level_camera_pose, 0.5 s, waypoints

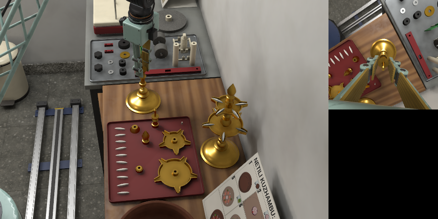R -67 1092 1228, 0 100 0, 53 0 85, 32. Camera 1283, 1 74 68, 100 -2 0
R483773557500600500553500585032

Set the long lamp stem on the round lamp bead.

R483776557500600500553500585000
